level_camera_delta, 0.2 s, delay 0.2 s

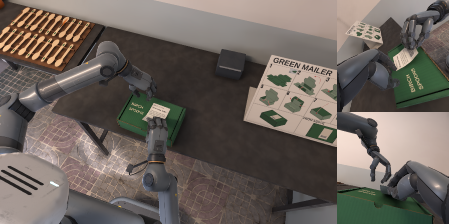R -63 764 367, -21 44 88, 32 -82 48, 0, tips 17 36 122, 24 47 123, 6 50 124, -13 53 120. L -98 751 475, 1 100 1, -97 0 23, 24, tips 16 -26 124, 25 -67 125, 6 -67 124, -14 -68 121. Base. Camera 1659, 0 88 47, 100 0 0

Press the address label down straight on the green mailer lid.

R500500500t501512496i499489495m500496497r500501500 L541511480503500496501t500500500i500500500r500500500 B500500500
